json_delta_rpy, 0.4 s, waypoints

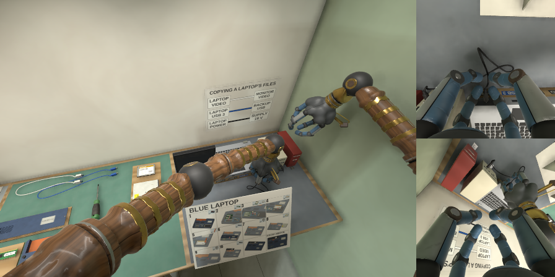R 756 -406 339, 21 36 -91, -29 91 30, 30, tips 0 -24 179, 24 0 178, 0 25 179, -25 0 178. L 662 -282 56, 2 0 -100, -85 53 -1, 25, tips 0 22 179, 22 0 179, 0 -23 179, -24 -2 179. Base. Camera 118 -6 952, 68 0 -73, 0 -100 0

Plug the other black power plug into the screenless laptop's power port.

{"right": {"position": {"x": 0.1, "y": -0.1, "z": -0.1}, "index": {"index_x": 0.3, "index_y": 0.0, "index_z": 0.2}, "middle": {"middle_x": 0.6, "middle_y": -0.2, "middle_z": -0.6}, "ring": {"ring_x": 0.5, "ring_y": 0.1, "ring_z": 0.1}}, "left": {"position": {"x": 1.0, "y": -0.2, "z": 0.1}, "grip": 0.07, "thumb": {"thumb_x": 0.0, "thumb_y": -5.0, "thumb_z": 0.0}, "index": {"index_x": -6.0, "index_y": 0.0, "index_z": 0.0}, "middle": {"middle_x": 0.2, "middle_y": 6.5, "middle_z": -0.1}, "ring": {"ring_x": 6.8, "ring_y": 2.4, "ring_z": 0.1}}, "base": {"forward": -0.1, "left": 0.0, "turn_left": 0.0}}
